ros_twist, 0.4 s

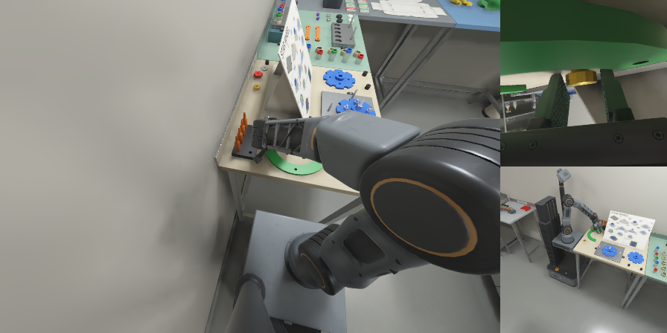R 412 134 23, 61 -37 -70, 52 86 0, 37. Base. Head 12 60. Camera 5 180 497, 49 10 -87, 21 -98 0

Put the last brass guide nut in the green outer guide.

twist: {linear: {x: 0.022, y: 0.047, z: 0.087}, angular: {x: -0.20, y: -0.09, z: 0.27}}
gripper: {position: 0.046}
cmd_vel: {linear: {x: 0.000, y: 0.000}, angular: {z: 0.000}}
head: {pan: 0.00, tilt: 0.00}
